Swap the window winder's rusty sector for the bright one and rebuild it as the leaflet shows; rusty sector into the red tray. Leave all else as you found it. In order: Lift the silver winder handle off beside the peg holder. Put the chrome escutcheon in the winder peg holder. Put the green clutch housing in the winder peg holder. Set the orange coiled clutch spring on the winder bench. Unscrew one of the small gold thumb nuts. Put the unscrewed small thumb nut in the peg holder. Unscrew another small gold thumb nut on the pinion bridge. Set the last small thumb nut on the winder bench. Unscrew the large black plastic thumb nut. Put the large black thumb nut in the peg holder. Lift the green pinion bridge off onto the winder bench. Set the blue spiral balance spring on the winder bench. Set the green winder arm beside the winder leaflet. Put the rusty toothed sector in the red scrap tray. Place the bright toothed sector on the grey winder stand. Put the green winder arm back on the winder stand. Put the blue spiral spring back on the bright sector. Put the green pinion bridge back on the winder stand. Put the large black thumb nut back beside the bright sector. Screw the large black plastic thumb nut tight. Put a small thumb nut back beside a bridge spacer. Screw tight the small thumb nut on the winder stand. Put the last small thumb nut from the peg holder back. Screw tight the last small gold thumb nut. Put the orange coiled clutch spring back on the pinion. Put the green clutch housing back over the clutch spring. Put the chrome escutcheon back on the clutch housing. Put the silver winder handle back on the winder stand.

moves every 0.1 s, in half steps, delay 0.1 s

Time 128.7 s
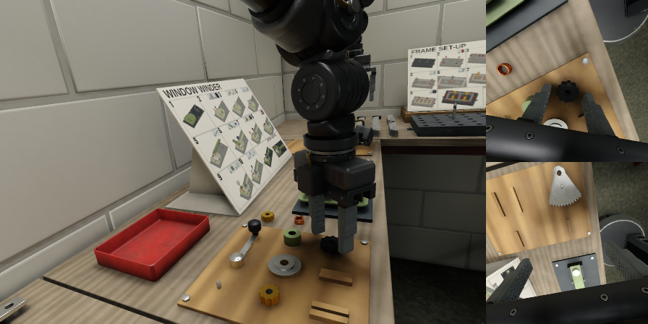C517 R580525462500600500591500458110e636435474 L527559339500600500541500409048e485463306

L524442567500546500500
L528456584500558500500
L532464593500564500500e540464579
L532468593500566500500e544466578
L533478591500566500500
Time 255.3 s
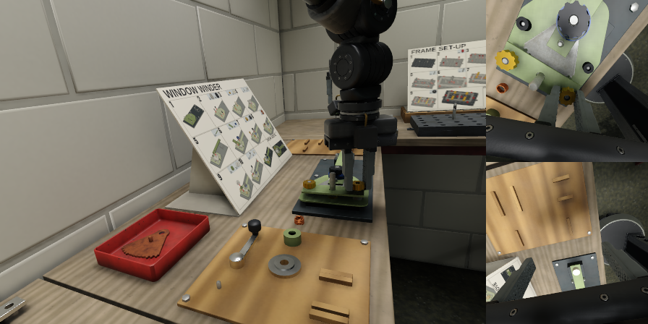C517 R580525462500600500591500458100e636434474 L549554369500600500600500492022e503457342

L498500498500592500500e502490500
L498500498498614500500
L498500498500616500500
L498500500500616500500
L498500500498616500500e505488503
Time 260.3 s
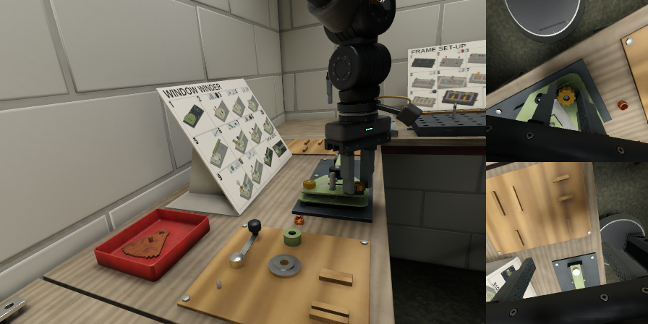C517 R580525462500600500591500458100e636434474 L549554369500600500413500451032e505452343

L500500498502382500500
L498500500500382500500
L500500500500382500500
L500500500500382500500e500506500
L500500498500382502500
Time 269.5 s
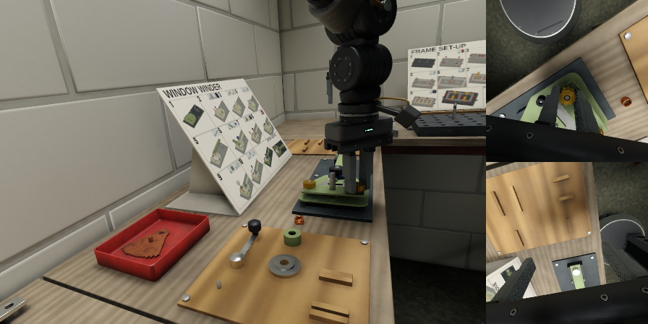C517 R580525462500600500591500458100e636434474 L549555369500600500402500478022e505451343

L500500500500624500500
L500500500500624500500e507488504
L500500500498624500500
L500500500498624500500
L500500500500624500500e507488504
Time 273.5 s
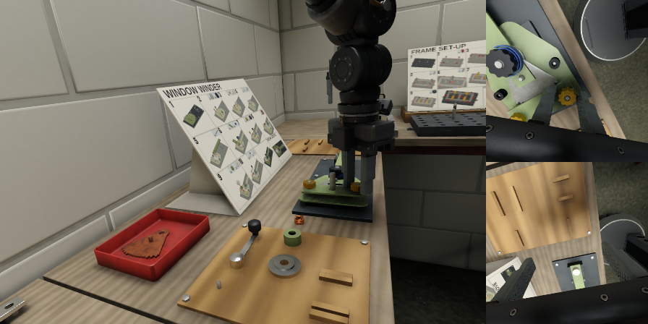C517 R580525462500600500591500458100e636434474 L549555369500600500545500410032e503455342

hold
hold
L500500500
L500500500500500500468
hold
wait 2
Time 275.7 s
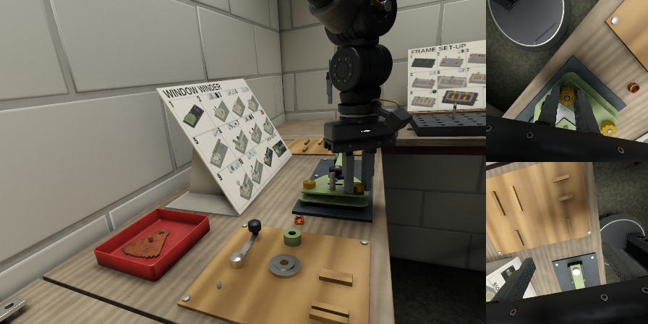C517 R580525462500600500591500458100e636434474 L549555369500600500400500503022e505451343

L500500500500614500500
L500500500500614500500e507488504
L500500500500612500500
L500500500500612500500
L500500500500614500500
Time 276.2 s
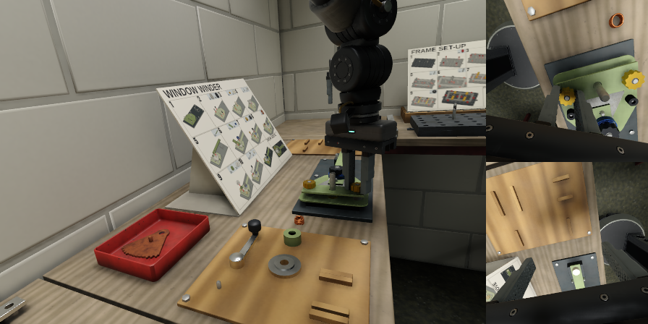C517 R580525462500600500591500458100e636434474 L549555369500600500450500586022e507449344

L500500500500600500500e507488504
L500500500500572500500
L500500500500550500500
L500500500500542500500
L500500500500540500500
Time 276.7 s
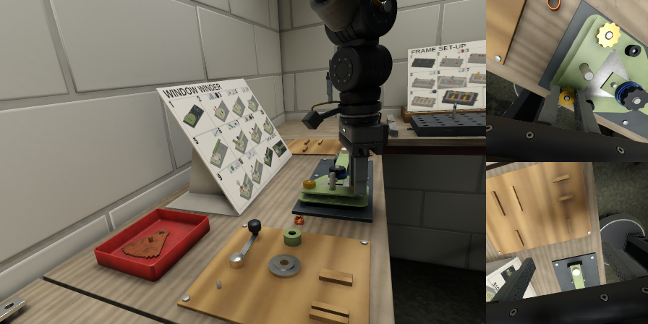C517 R580525462500600500591500458100e636434474 L549555369500600500517500599022e508447344

L500500500500540500500
L500500500500542500500
L500500500500542500500
L500500500500534500500
hold
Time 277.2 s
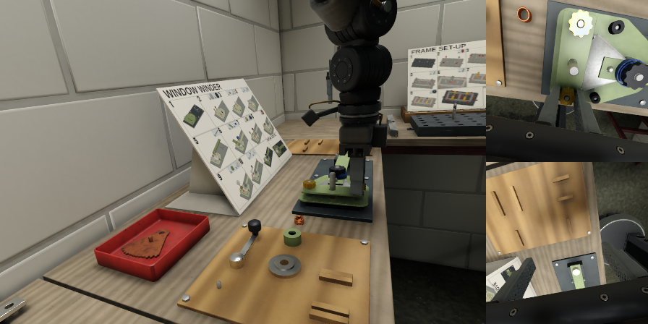C517 R580525462500600500591500458100e636434474 L549555369500600500551500586022e508447345

hold
hold
L500500500500502500511
hold
hold
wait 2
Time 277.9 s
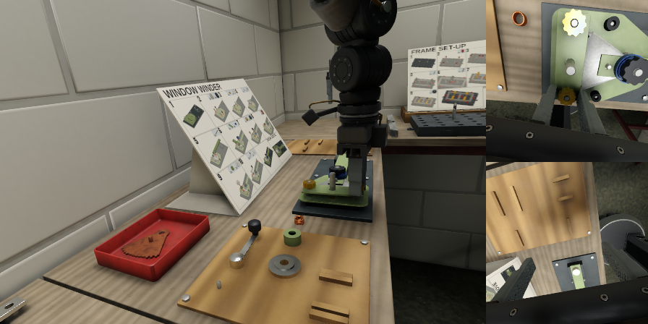C517 R580525462500600500591500458100e636434474 L549555369500600500554500584033e508447345

hold
hold
L500482500
L498460500500498500500
L489436495500488500500e500436471
L473428492500472500500e493434457
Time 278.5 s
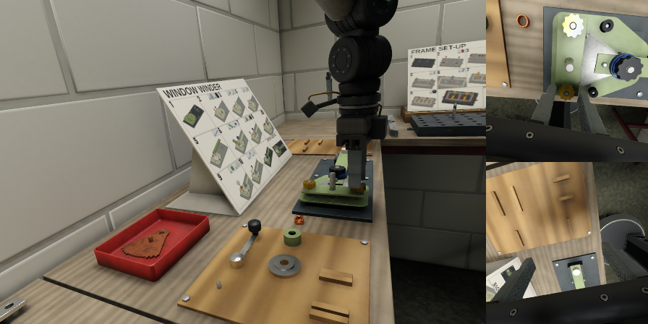C517 R580525462500600500591500458100e636434474 L549550369500600500554500584033e508443343

L445458488500446500500
L422500482498420500500
L407532477498408500500
L406542479500408500500
L418550482500418500500e457544453
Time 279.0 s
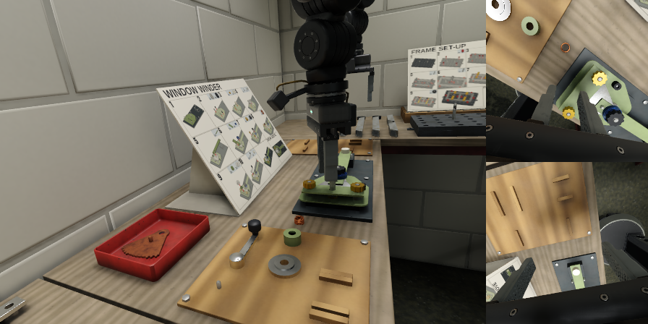C517 R580525462500600500591500458100e636434474 L531546365500600500496500600033e500438330

L434556483500432500500
L459552491500456502500
L482542496500480502500
L496524499
L500508500
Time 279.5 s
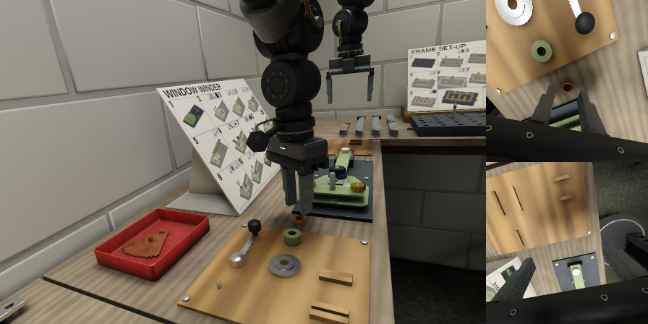C517 R580525462500600500591500458100e636434474 L519558362500600499455501589033e492450323

L500500500502500500500
hold
hold
L500512500500500500495
L502524500e497528503
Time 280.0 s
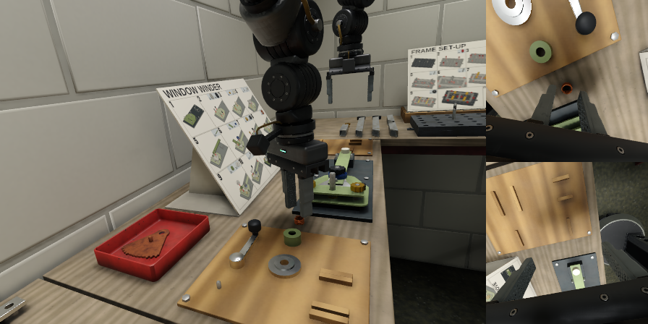C517 R580525462500600500591500458100e636434474 L519559362500600500455500589033e492451322

L502530500e495540503
L500526498e494538499
Le493522494
hold
L500500502
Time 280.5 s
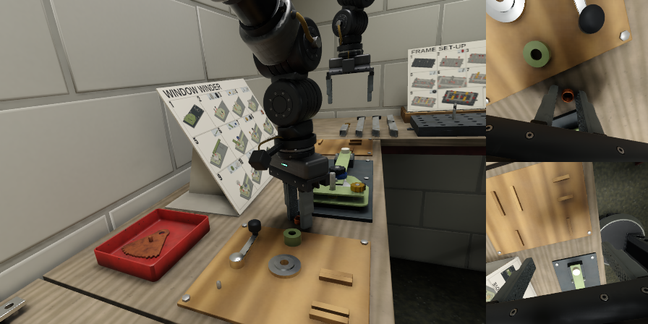C517 R580525462500600500591500458100e636434474 L519564362500600500455500589028e491458322

hold
hold
hold
L500498498500500500472
hold
hold
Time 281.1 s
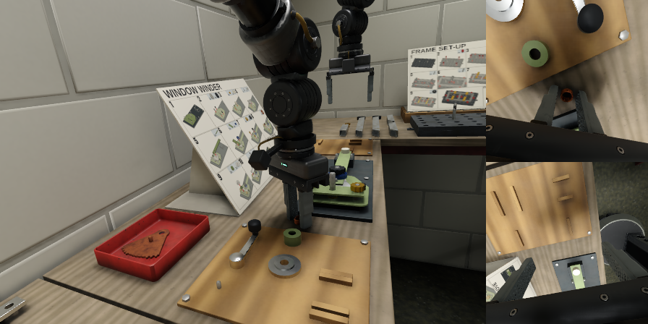C517 R580525462500600500591500458100e636434474 L519565362500600500455500589028e491458322

hold
hold
L505482503
L514460509
L534438522
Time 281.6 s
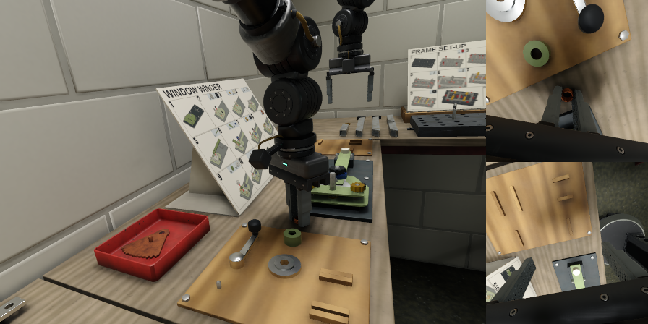C517 R580525462500600500591500458100e636434474 L520563362500600500455500589017e491458322

L555428531
L569422540
L571426541
L558448534
L540474523
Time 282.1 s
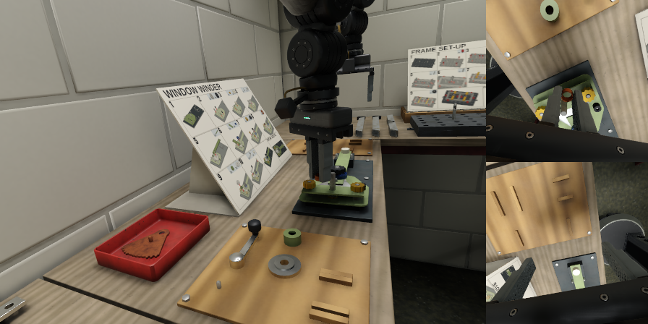C517 R580525462500600500591500458100e636434474 L533545370500600500455500589017e498444331

L522496513
L507508506e510502512
L500514500
L498510500
L500506500
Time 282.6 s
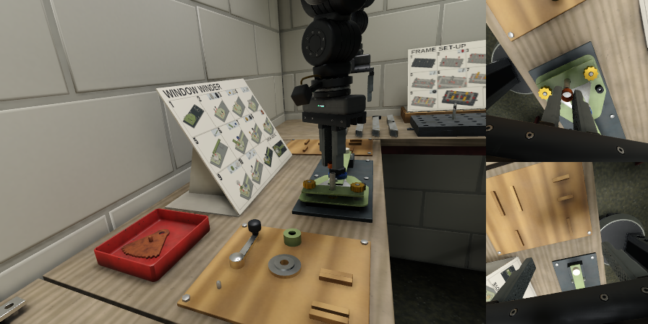C517 R580525462500600500591500458100e636434474 L539544374500600500455500589017e502442336

hold
hold
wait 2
L500502498
L500506498
L500510498
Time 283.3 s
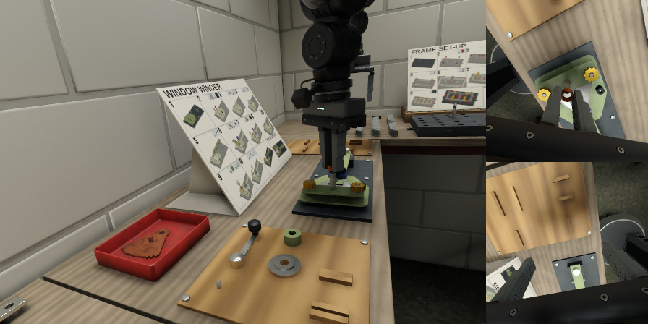C517 R580525462500600500591500458100e636434474 L539545374500600500455500589017e502443336

L500512500
L500512500
L500512500
L500512500
L500512500
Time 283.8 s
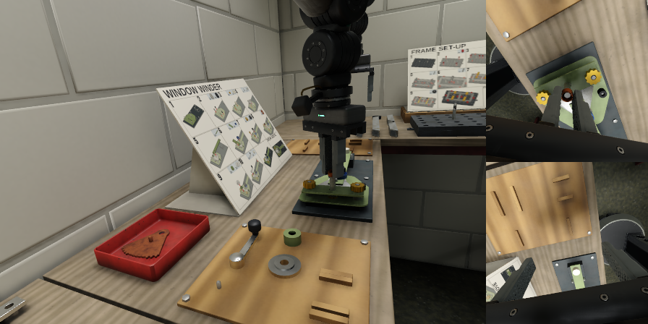C517 R580525462500600500591500458100e636434474 L539548374500600500455500589017e502446337

L500512500
L500512500
L500512500
L500512500
L500512498
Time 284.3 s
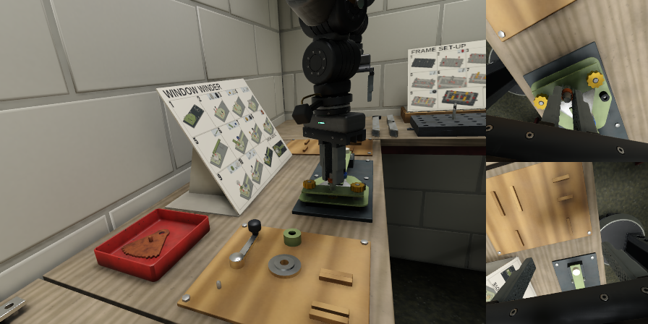C517 R580525462500600500591500458100e636434474 L539551374500600500455500589017e502448338

L500512498
L500512498
L500510500
L500508500
hold
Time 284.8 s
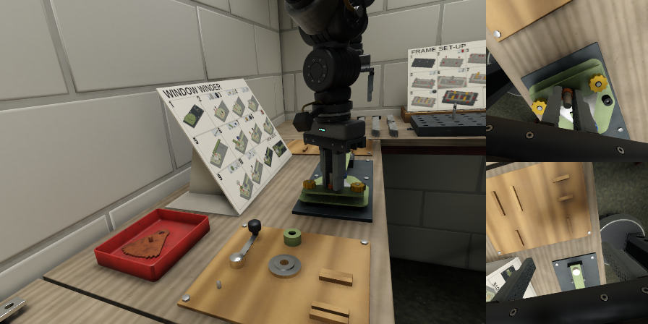C517 R580525462500600500591500458100e636434474 L539554373500600500455500589017e501451338

L500502500
hold
hold
L500500500500500500511
hold
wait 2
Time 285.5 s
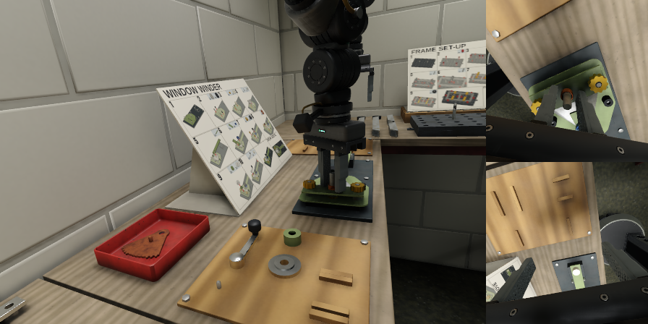C517 R580525462500600500591500458100e636434474 L539555374500600500455500589028e501452338

hold
L498480498500500500510
L492464490
L469466466
L446486439
L427508422e450494413
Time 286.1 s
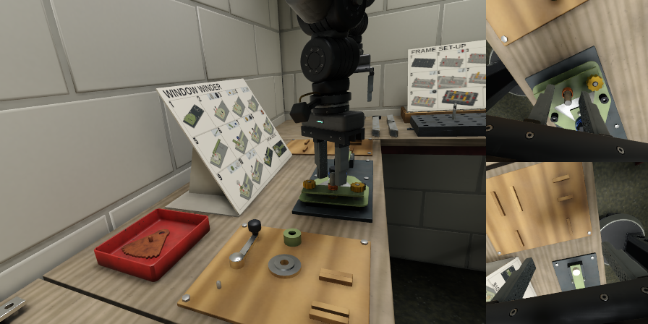C517 R580525462500600500591500458100e636434474 L536549371500600500455500589038e500447334

L422524417e451508409
L426528420
L435526426
L451520444
L465514463
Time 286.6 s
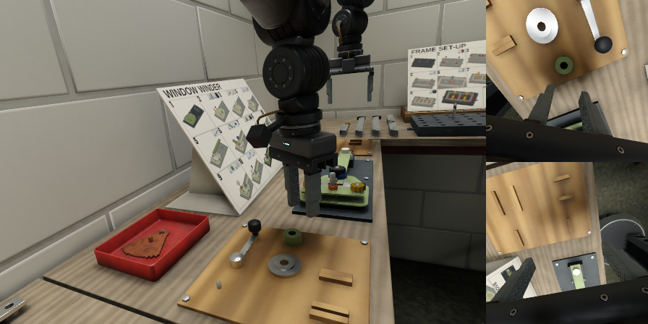C517 R580525462500600500591500458100e636434474 L518554351500600500455500589038e488450310

L482506482
hold
L502500500
hold
hold
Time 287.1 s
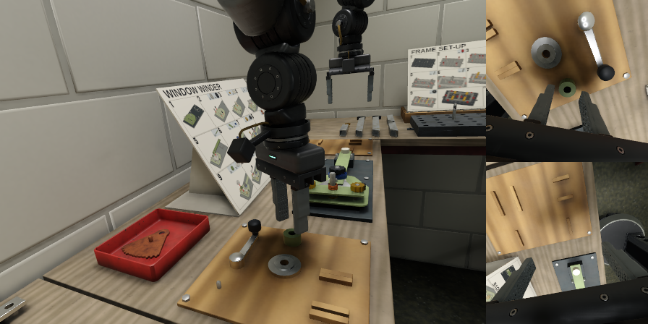C517 R580525462500600500591500458100e636434474 L514556346500600500455500589038e486452304

hold
L500514500
L500528502
L500534502
L498530502
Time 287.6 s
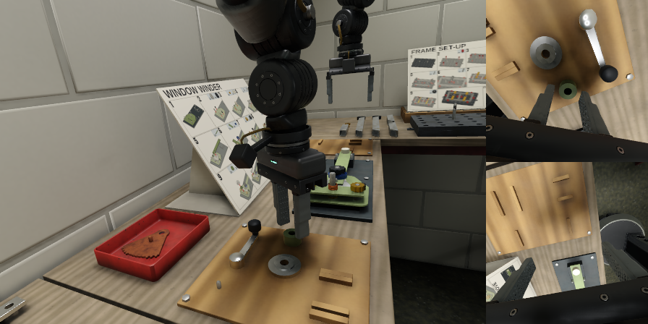C517 R580525462500600500591500458100e636434474 L514559346500600500455500589038e485454305

L498518498
L500506498
hold
hold
L500500500
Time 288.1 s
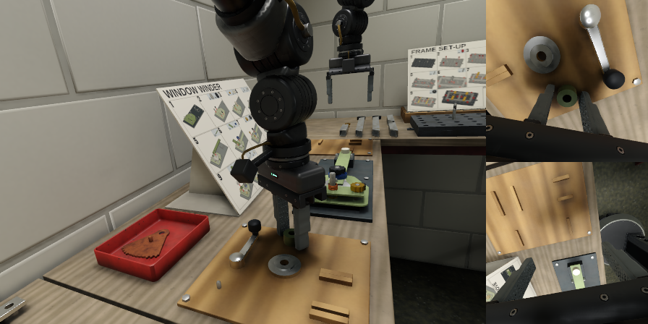C517 R580525462500600500591500458100e636434474 L514563346500600500455500589038e485457305

L500500500500498500462
hold
L500500500500500500500
hold
hold
hold
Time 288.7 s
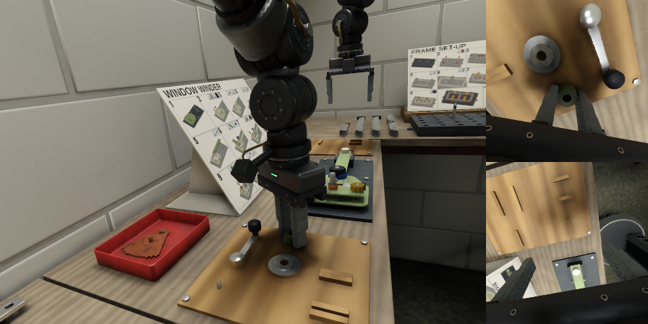C517 R580525462500600500591500458100e636434474 L514563346500600500454500589027e485457306

L505482505
L515464516
L535448537e523454544
L553444557
L566444572
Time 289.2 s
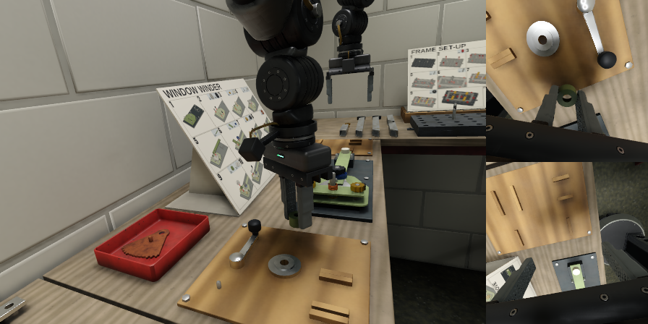C517 R580525462500600500591500458100e636434474 L518555351500600500454500589027e487452309

L569448577
L571450575
L566454570
L553470555e546476560
L536490539
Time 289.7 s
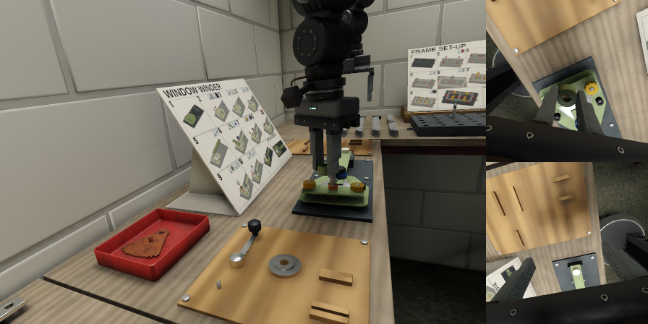C517 R580525462500600500591500458100e636434474 L535543370500600500454500589027e499442330

L518504520
L505512507
L498512500
L498510498
L500506500
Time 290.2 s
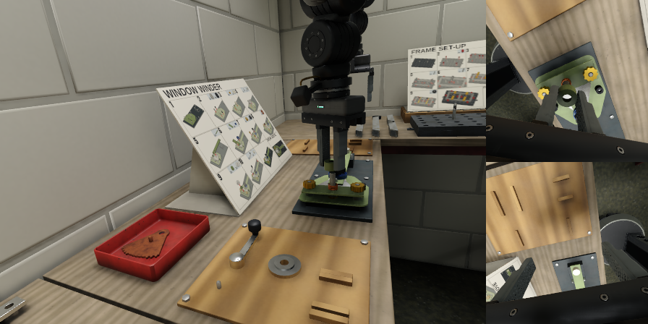C517 R580525462500600500591500458100e636434474 L538544374500600500454500589027e502442336

L502502500
hold
hold
hold
L500502498
L500506498
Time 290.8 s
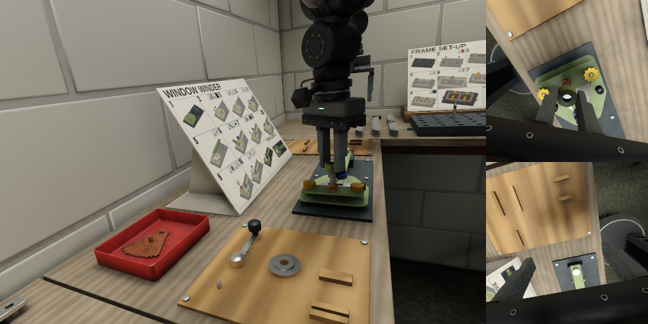C517 R580525462500600500591500458100e636434474 L539545374500600500454500589027e502443336

L500510498
L500512498
L500512500
L500512500
L500510500
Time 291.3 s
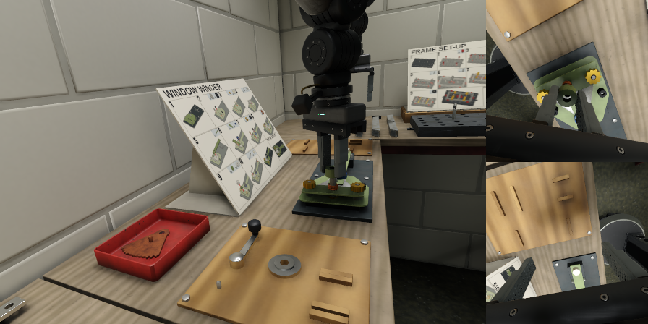C517 R580525462500600500591500458100e636434474 L539547374500600500454500589027e502445337

L500508500
L500506500
L500506500
L500506500
L500506500
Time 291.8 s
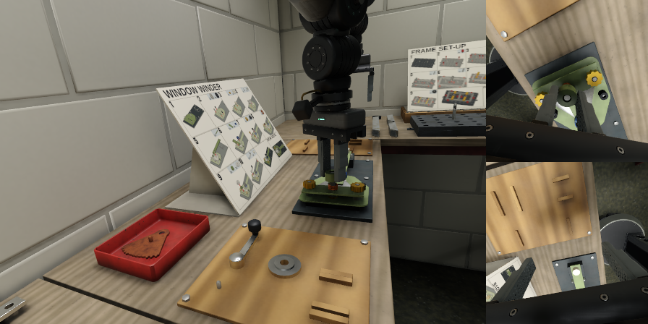C517 R580525462500600500591500458100e636434474 L539549374500600500454500589027e502447337

L500504500
L500504500
L498506498
L498506498
L500506500
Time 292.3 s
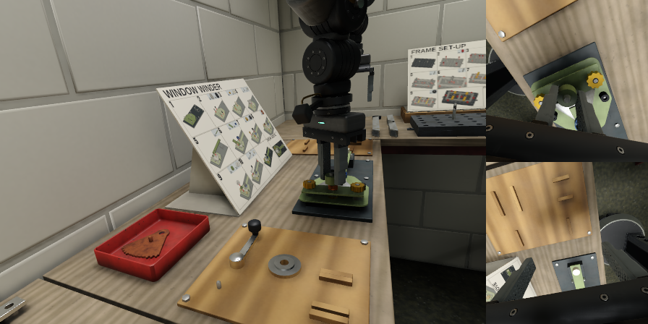C517 R580525462500600500591500458100e636434474 L539551373500600500454500589027e502448338

L500506500
L500506500
L500508498
L500510498
L500512498
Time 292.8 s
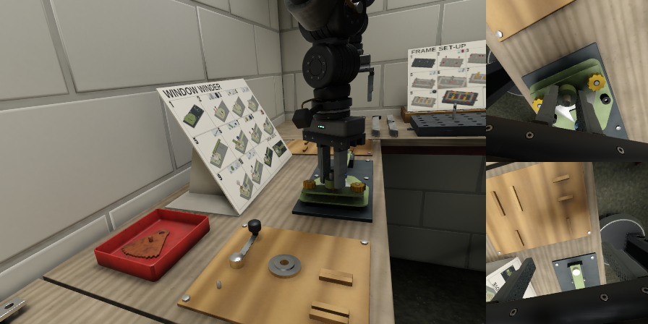C517 R580525462500600500591500458100e636434474 L539553373500600500454500589027e502450338

L500510500
hold
hold
L500502500500500500511
hold
hold
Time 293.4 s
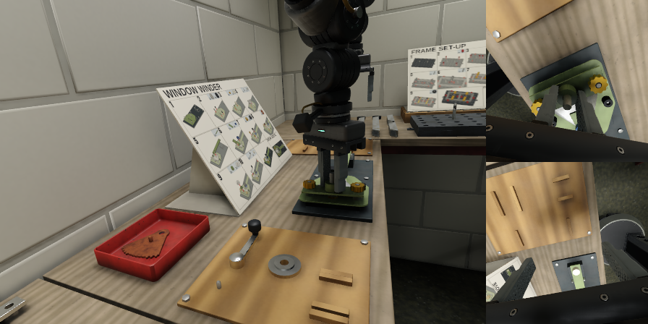C517 R580525462500600500591500458100e636434474 L539554373500600500454500589027e501451338

hold
hold
L500480500500500500518
L498462498
L487446483
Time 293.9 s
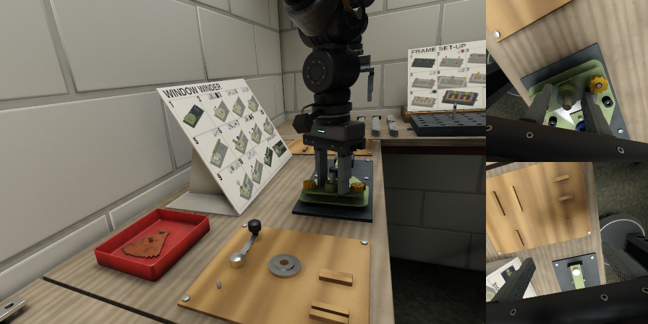C517 R580525462500600500591500458100e636434474 L539554373500600500454500589052e501451338

L474446461
L456472439e468470433
L442508421e458496423
L435530414
L435534414
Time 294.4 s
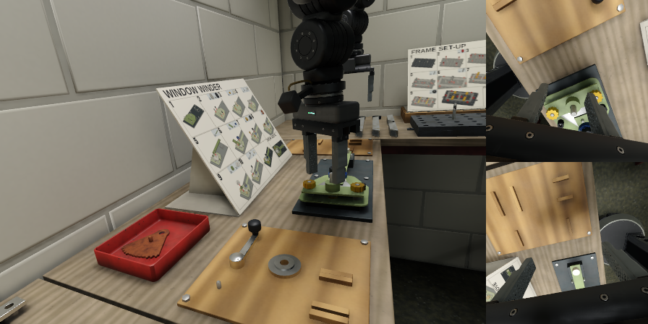C517 R580525462500600500591500458100e636434474 L531545362500600500454500589056e495443324

L438534412
L439534415
L441532417
L445530426e476540404
L457524443e483536420
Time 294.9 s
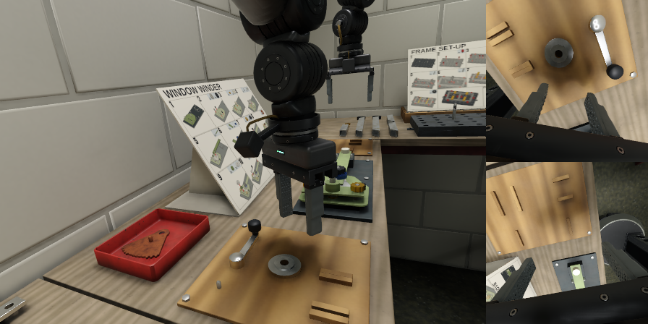C517 R580525462500600500591500458100e636434474 L515554340500600500454500589056e485451299

L471514463e493524449
L486506480
hold
hold
hold
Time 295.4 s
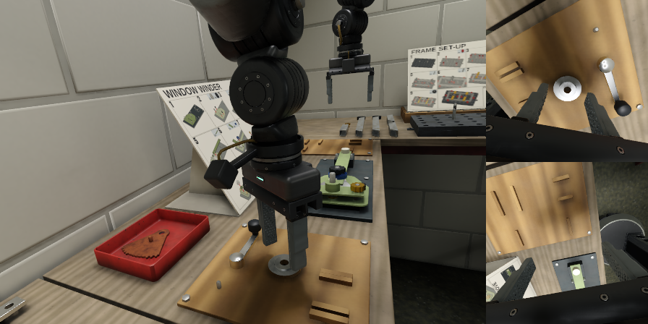C517 R580525462500600500591500458100e636434474 L508558331500600500454500589056e482456286

hold
L500512502
L502524502
L502530502
L500524502
